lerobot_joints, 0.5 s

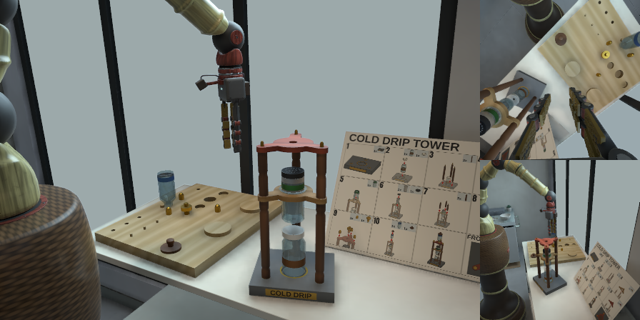R joints 10 12 29 88 0 50 16, 602 -99 1121, 0 -1 -100, 42 91 -1, 42. Torso joints 342. Base. Camera -122 -916 1403, 64 71 -29, 73 -68 -4
{"j1.pos": 9.8, "j2.pos": 12.4, "j3.pos": 29.2, "j4.pos": 87.8, "j5.pos": -0.5, "j6.pos": 50.2, "j7.pos": 15.6, "grip.pos": 32, "t1.pos": 341.7, "forward.pos": 0.0, "left.pos": 0.0, "turn_left.pos": 0.0}

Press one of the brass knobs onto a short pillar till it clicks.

{"j1.pos": 1.3, "j2.pos": 20.7, "j3.pos": 31.5, "j4.pos": 83.2, "j5.pos": 0.0, "j6.pos": 44.0, "j7.pos": 23.8, "grip.pos": 32, "t1.pos": 341.7, "forward.pos": 0.2, "left.pos": 0.0, "turn_left.pos": 0.0}
